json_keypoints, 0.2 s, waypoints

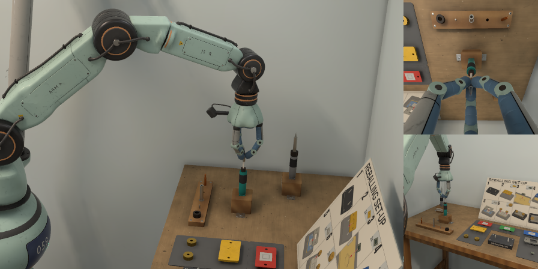R 548 223 973, 1 -1 -100, 47 88 0, 3, tips 0 -9 147, 8 5 146, -9 6 146. Base. Camera 653 -1252 1696, -14 90 -41, 99 16 2
{"arm": {"points": [546.9, 223.5, 1092.6, 542.2, 212.6, 972.6, 553.3, 233.1, 972.6], "thumb": [0.0, -8.7, 146.7], "index": [7.6, 5.3, 146.4], "middle": [-9.3, 5.8, 146.3]}, "base": [0.0, 0.0, 0.000]}

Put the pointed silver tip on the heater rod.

{"arm": {"points": [546.8, 223.2, 1092.6, 543.0, 213.7, 972.6, 552.5, 231.3, 972.6], "thumb": [0.0, -5.2, 145.2], "index": [3.6, 2.3, 144.4], "middle": [-4.3, 3.8, 144.3]}}
